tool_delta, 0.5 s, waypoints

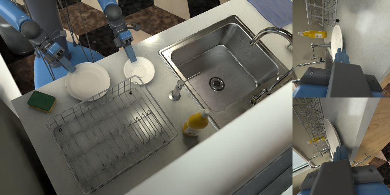R -208 961 580, 73 47 -50, -39 89 26, 3. L 56 962 655, 44 43 -79, -21 90 37, 2. Camera 998, 11 89 43, 99 -12 0

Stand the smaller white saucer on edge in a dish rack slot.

R537381457498511470497 L502438461494500466498
